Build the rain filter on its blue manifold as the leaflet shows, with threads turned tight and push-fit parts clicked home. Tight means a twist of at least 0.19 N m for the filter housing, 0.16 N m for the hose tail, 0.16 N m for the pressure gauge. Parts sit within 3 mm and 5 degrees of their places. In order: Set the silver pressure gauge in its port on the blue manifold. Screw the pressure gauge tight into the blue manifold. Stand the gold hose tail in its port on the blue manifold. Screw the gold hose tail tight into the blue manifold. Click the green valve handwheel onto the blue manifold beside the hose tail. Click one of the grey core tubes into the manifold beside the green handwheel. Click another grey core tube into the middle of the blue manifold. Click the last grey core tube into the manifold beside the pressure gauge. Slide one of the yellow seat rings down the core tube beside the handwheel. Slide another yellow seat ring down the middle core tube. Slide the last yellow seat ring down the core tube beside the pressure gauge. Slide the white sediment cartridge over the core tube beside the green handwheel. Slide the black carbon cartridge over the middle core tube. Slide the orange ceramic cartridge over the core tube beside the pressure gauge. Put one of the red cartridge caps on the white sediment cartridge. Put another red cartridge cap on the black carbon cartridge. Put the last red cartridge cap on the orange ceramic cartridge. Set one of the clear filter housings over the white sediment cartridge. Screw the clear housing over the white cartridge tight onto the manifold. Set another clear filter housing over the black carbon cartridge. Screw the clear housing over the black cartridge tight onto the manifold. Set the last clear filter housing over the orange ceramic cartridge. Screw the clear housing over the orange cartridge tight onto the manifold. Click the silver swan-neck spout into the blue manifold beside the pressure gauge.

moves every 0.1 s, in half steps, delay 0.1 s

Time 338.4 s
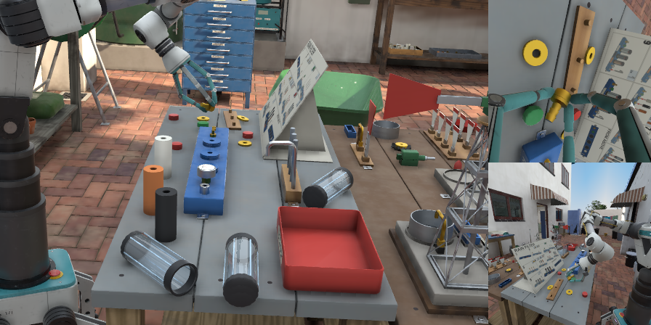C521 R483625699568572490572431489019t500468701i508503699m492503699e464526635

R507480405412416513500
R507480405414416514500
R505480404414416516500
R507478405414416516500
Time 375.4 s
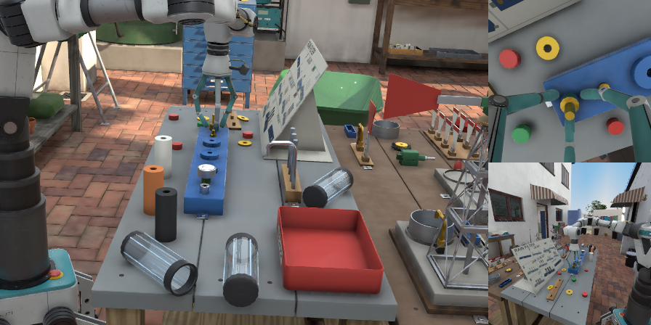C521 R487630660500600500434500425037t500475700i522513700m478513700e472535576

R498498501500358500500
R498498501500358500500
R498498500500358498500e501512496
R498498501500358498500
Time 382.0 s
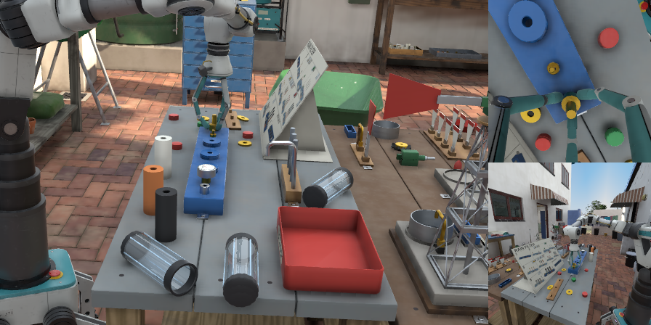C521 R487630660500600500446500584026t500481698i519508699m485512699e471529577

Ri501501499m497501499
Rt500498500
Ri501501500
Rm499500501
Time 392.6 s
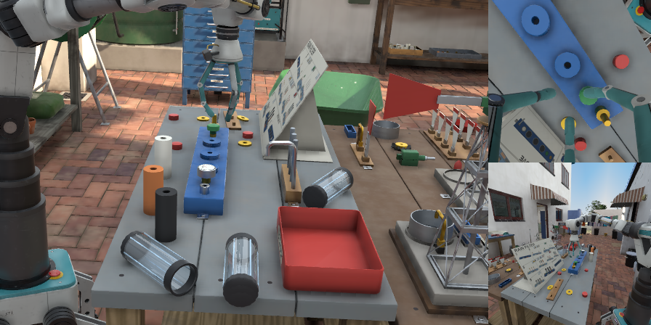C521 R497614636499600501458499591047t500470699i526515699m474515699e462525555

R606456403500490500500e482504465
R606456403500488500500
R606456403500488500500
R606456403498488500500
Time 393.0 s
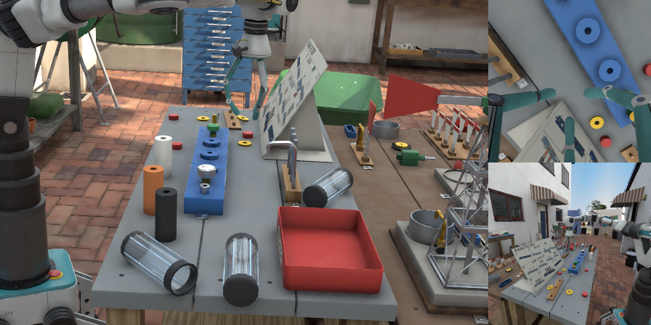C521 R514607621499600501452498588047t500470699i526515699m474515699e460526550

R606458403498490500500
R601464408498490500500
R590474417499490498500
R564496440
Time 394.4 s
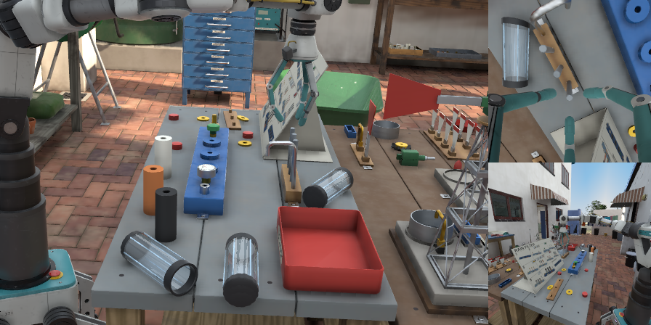C521 R536605601499600500446499584041t500474699i524514699m477514699e461529552

R498558501t500504500i497498500m504498500e505516503
R497566503i497498500
R496564501
R496552501t500502500i498499500m502498500
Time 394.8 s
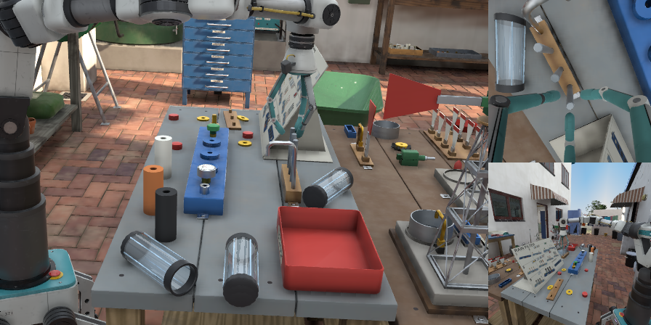C521 R536615601499600499446501584033t500478699i521512699m481512699e462532552

R498540501t500507498i493496498m508495498
R496526501t500501500i500500501m500499500
Rt500498501i500500501m498501501
R496504501t500495501
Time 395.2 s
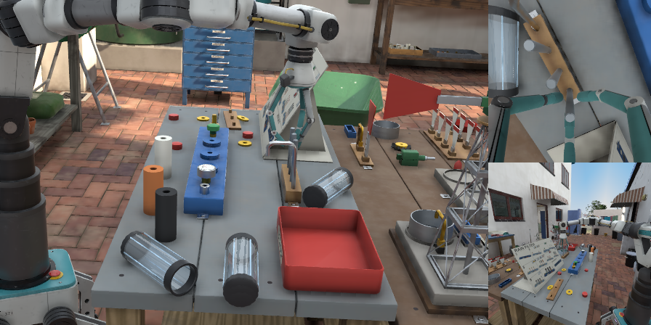C521 R536621601499600499446501584028t500480699i519511699m483510699e463534552

hold
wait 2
Rt500502500i498499500m503499500
Rt500504500i496498500m505497500
Rt500504500i496498500
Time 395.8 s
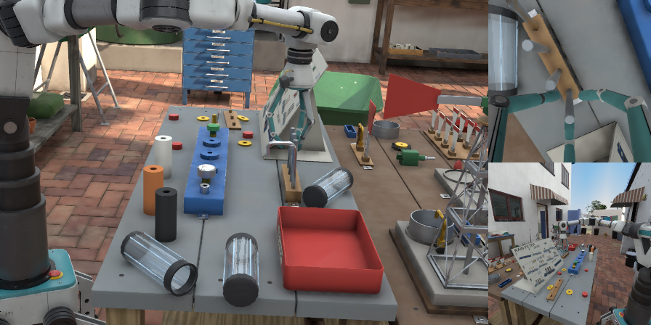C521 R536621601499600499446501584029t500478699i518511699m482510700e463534552

Rt500504500i496498500m505497500
Rt500504500i496497500m505497500
Rt500504500i496497500m505497500
Rt500504500i496497500m505497500
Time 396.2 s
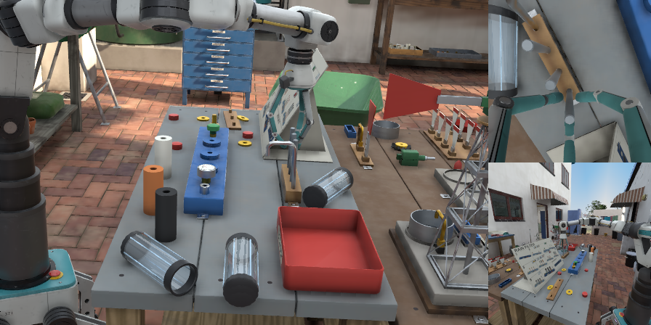C521 R536621601499600499446501584016t500484699i513507699m489506700e463534552

Rt500504500i496498500m505497500
Rt500504500i496498500m505497500
Rt500501500i499500500m501500499
Rt500504499i494497498m507496497
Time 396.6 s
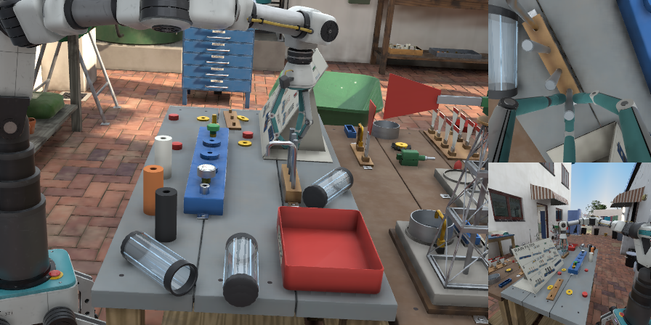C521 R536621601499600499446501584009t500487700i510506700m492504700e463534552

Rt500508497i488493495m512493494
R498494501t500512495i483490492m517490492
R498480501i484491493m516491493
R498460501
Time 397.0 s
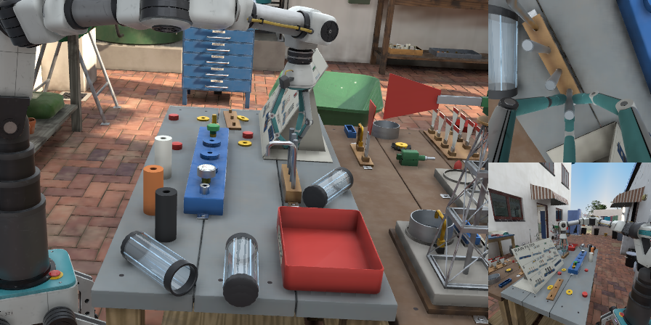C521 R536621601499600499446501584006t500489699i509505699m494503699e463534552

R493434504
R484416508
R454422526
R423442543
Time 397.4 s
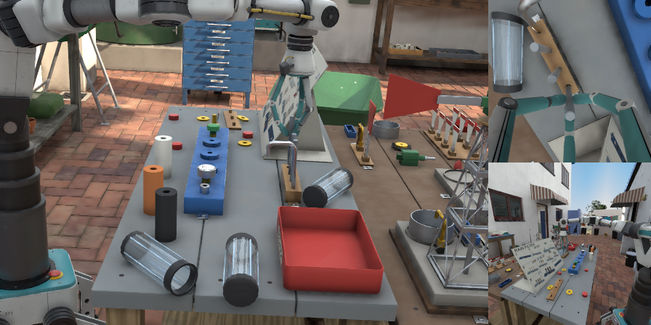C521 R534610602499600499446501584006t500489698i509505699m494503699e461530551

R395466559
R381480565e475482469
R374488568
R374492570
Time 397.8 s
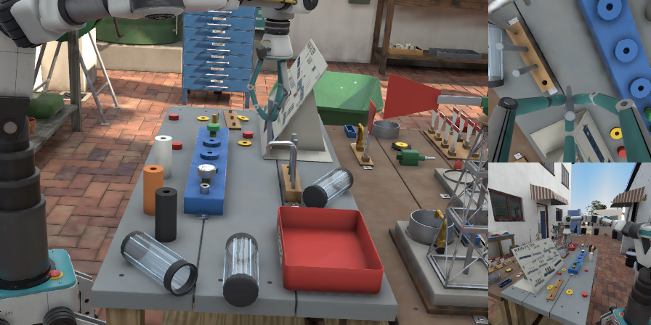C521 R517606612500600499446501584006t500489698i509505699m494503699e457527546

R374492570502500500500
R374494570
R378494567
R386494562i485490493m515492494
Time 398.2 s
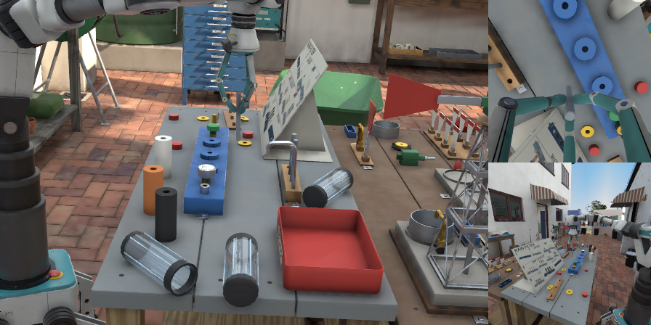C521 R498605623501600499446501584006t500489698i509505699m494503699e456525545

R412502548
R440510533e503498505
R467510517e501500502
Re499500498
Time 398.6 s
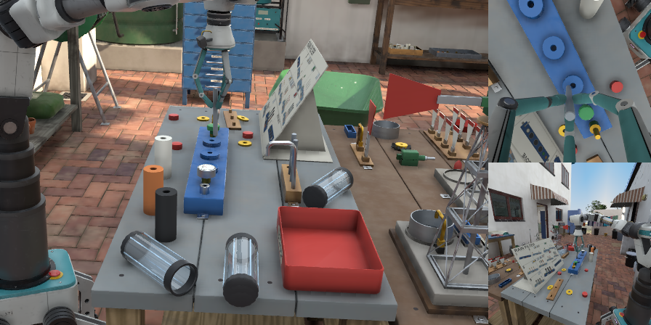C521 R486606629500600499446501584006t500489698i509505699m494503699e456524546

hold
hold
hold
R501504504499500504500
R502510507498500508500
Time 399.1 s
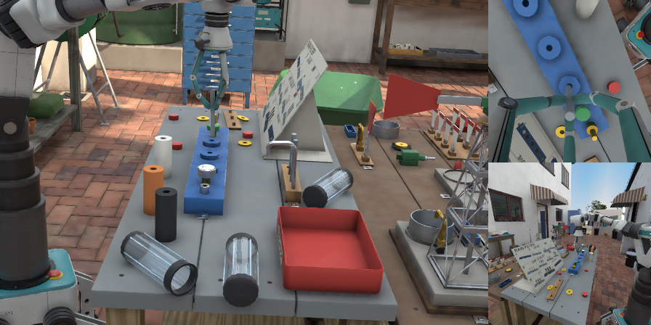C521 R486607629500600500446500584006t500489698i509505699m494503699e456524547

R502514507
R501516504
R497514503
R496514501
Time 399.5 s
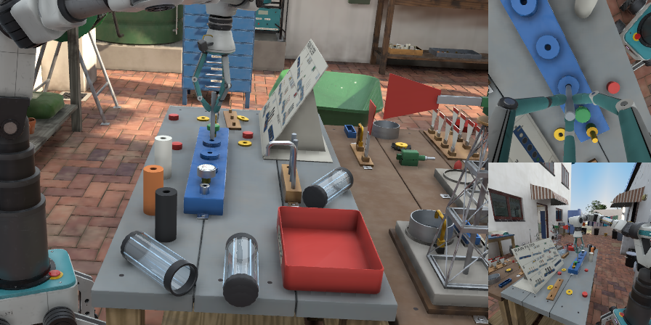C521 R486609630496600499446499584006t500489698i509505699m494503699e458524548

hold
hold
R498500501
hold
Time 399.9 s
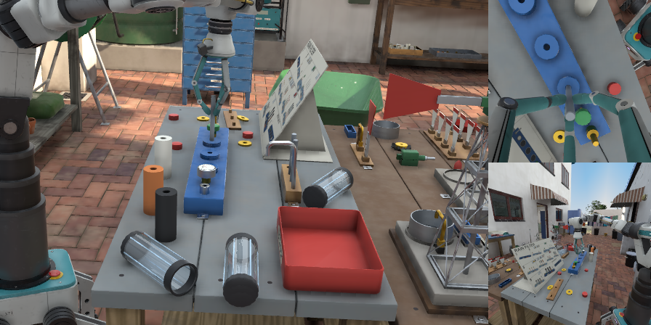C521 R486611630496600499446499584006t500489698i509505699m494503699e458525548

hold
R498506501t500517494i477485488m522487489
R498514501t500522491i471481484m529484485
R498522501i470481483m529484484
R498524501t500522491
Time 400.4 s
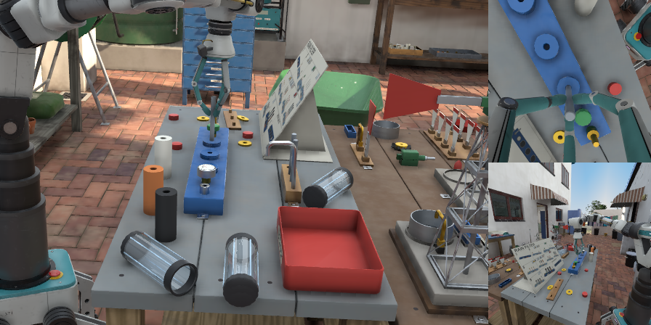C521 R486612630496600499446499584005t500489698i509505699m495503699e458526549

R498528500m528484485
R498532500498500501500
R499532498i470484485m529484484
hold
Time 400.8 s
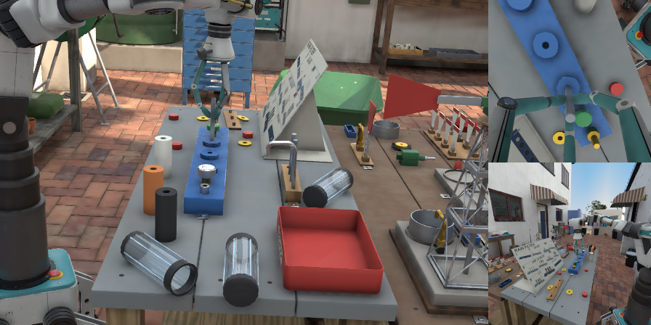C521 R486613630497600499446499584005t500489698i509504698m495503698e459526549

hold
Ri480483488m525489488
Rt500520492m525490488
R488500497t500494502i508497504m494507504
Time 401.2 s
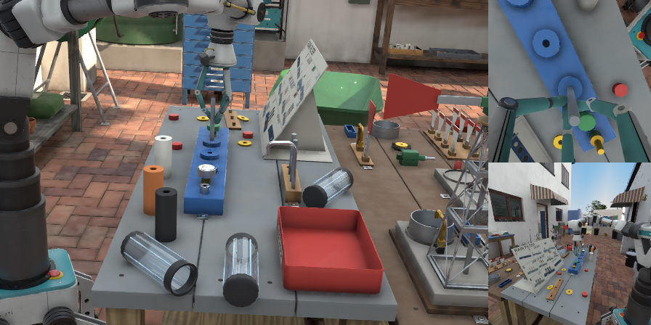C521 R487617630496600498446499584000t500491697i497506695m498497695e459527550

R490500498i506496504
R490496498
R492494498t500504499i500493499m505501499
Rt500515495i489487493m519492492
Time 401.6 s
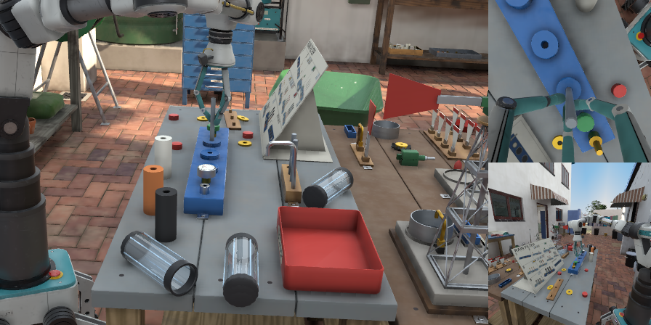C521 R486617630496600498446499584007t500486699i499506699m491502699e459527549

Rt500523491i479481486m530486485
Rt500523491i477480485m530488485
Rt500522491i480481486m529489486
hold
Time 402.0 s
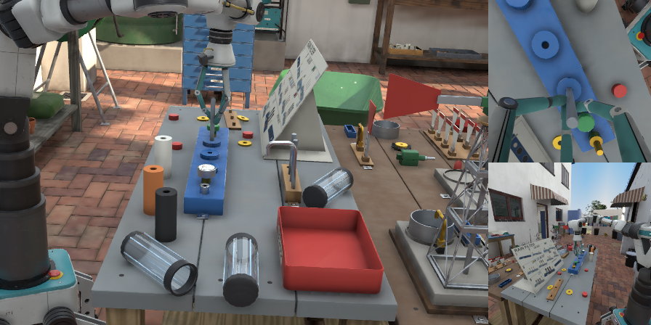C521 R487617630496600498446499584004t500490698i493504696m495496697e459527549

Rt500515495i490488493m519495492
R494494501t500503499i506498500m505503499
Rt500494501i516503503m495509502
Rt500488501i520506503m490512502
Rt500484501i522507503m486515502
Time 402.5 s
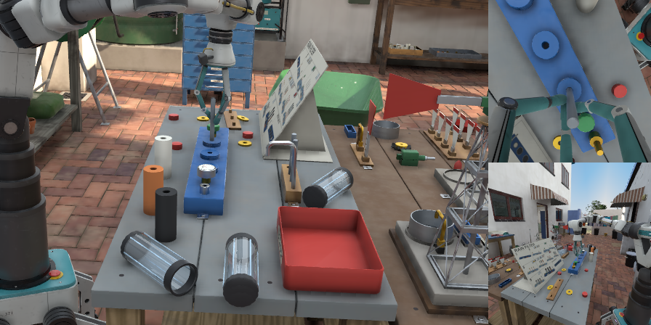C521 R487617630496600498446499584006t500487698i499508697m492500698e459527549

Rt500489501i520504502
Rt500497500i509501501m495504500
Rt500503500i502499500
Rt500504500
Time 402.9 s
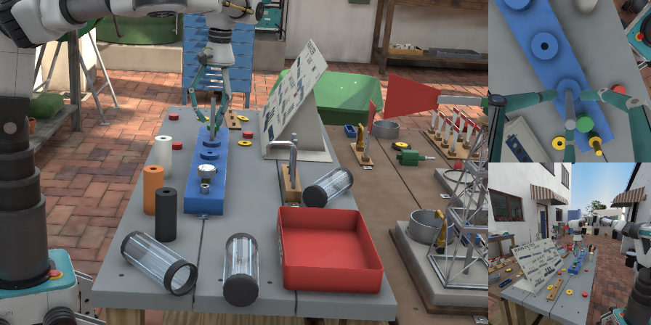C521 R486617630496600498446499584036t500474699i521512700m480512699e459527549

hold
R498494501
R498478501
R498454501
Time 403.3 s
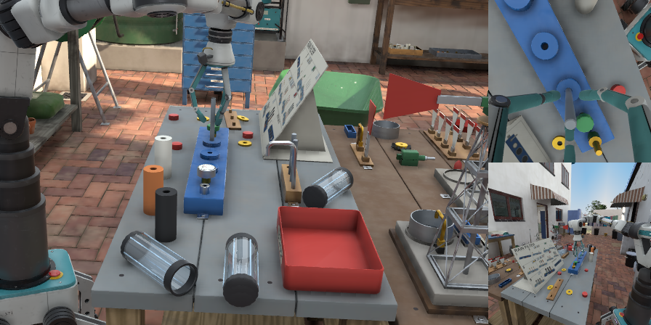C521 R486616630496600498446499584032t500478699i520512699m481511699e459527549

R498422501e487472495
R496396499
R500378498
R506376493
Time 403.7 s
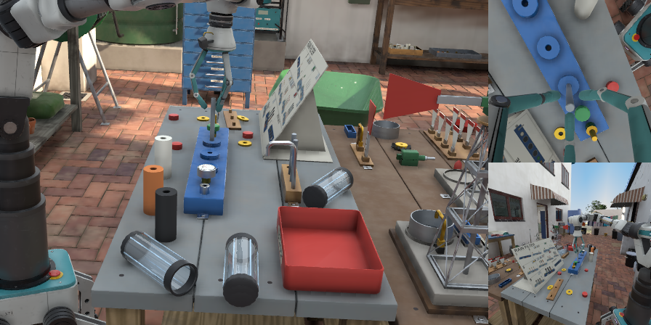C521 R486602630496600498446499584032t500478699i520512699m481511699e457522549

R531406473
R560444451500500498500
R583482430e488516472
R598506419501500496500e490522473
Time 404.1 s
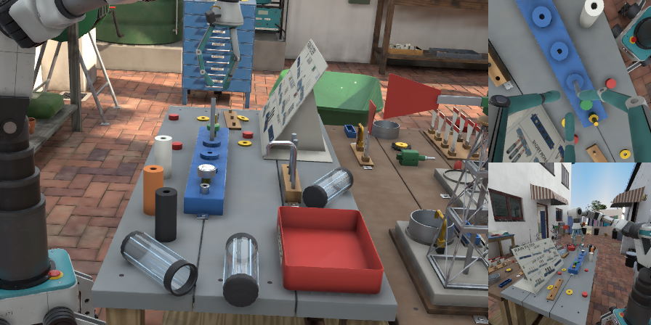C521 R494591624496600499446499584032t500478699i520512699m481511699e455520546

R604516414e494526476
R604520412e498524483
R604520414501500496500
R604522412
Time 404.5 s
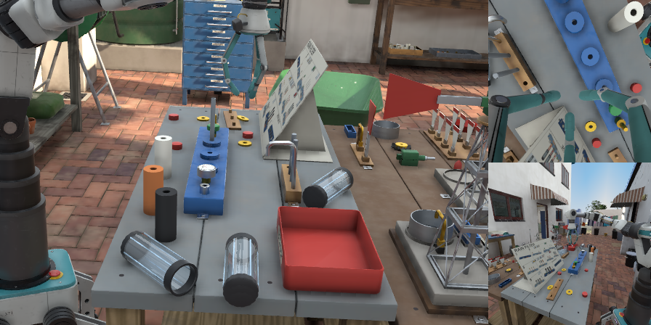C521 R511594610497600499446499584032t500478699i520512699m481511699e454524543

R602522414499500496500
R602522414499500496500
R594526420
R583528430499500496500
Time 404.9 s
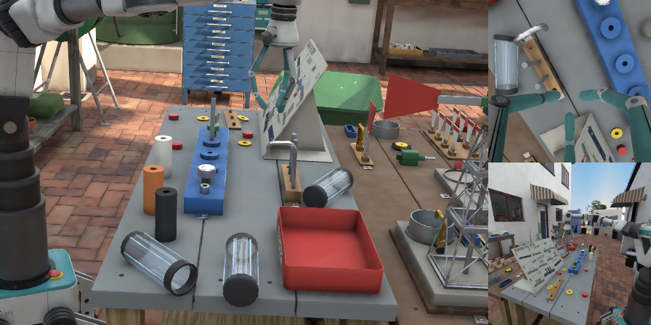C521 R528598597498600500446499584032t500478699i520512699m481511699e456527544

R557534452
R533536473
R513526489
hold
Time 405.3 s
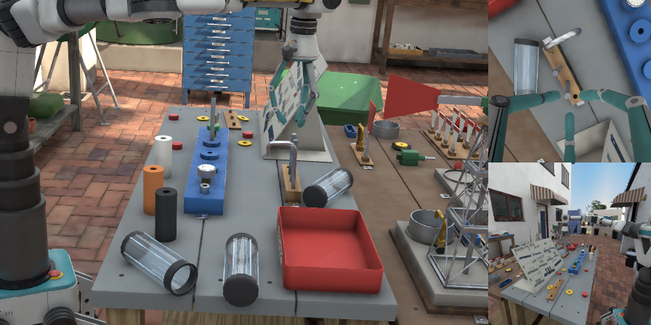C521 R535604590499600499446500584032t500478699i520512699m481511699e458530546

R498502500500500498500
hold
hold
hold
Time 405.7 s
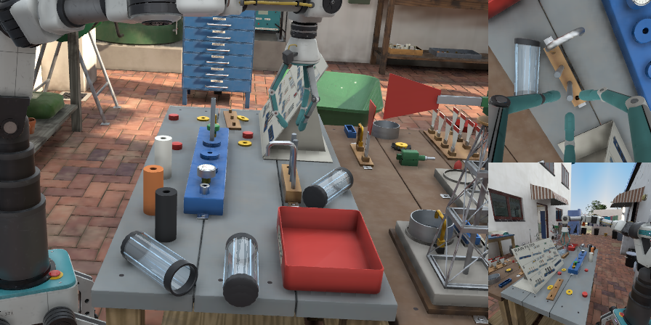C521 R536604590500600500446500584032t500478699i520512699m481511699e458530545

R497512503498500500500
R497530503
R498552501
R498564501
R498566500
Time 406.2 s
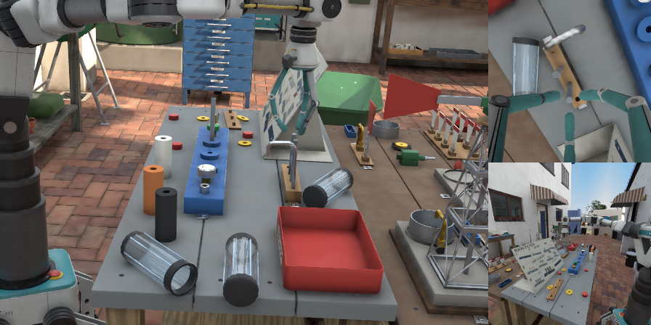C521 R536610590500600499446501584032t500478699i520512699m481511699e458533545

R496558501
R496546501
R496534501
hold
